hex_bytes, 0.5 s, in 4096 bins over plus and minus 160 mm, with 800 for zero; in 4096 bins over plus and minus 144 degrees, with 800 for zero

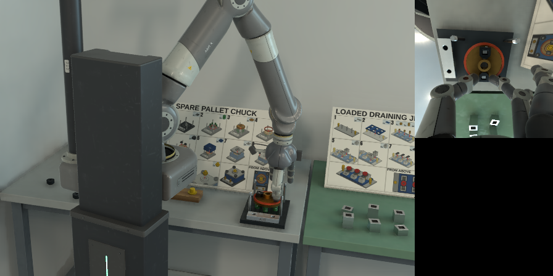R 250 751 1586, -1 100 3, 24 -3 97, 21, tips 0 -23 176, 30 105 171, 0 21 178, -30 105 171. Base. Camera 1575, 1 34 94, 100 -3 0

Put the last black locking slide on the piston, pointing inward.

80580077F800800800D0D8007E08088008117F38008008008008107FB800800800
